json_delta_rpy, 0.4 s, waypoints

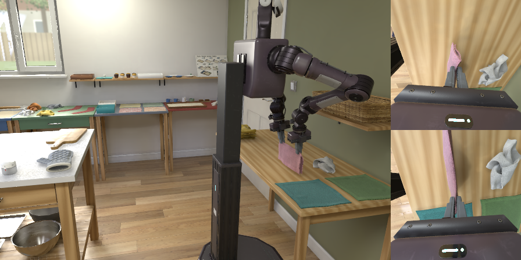R 279 -49 145, 16 14 -98, 99 -4 16, 4. L 283 136 146, 17 -14 -98, 99 1 17, 5. Base. Camera -589 -1359 676, 21 94 -27, 98 -22 0

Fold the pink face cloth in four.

{"right": {"position": {"x": 44.7, "y": -0.2, "z": -0.2}, "rotation": {"roll": -0.3, "pitch": -5.0, "yaw": -1.0}, "grip": 0.00}, "left": {"position": {"x": 43.9, "y": -0.5, "z": -0.2}, "rotation": {"roll": 0.1, "pitch": -5.1, "yaw": 1.0}, "grip": 0.06}, "base": {"forward": 0.0, "left": 0.1, "turn_left": 0.0}}
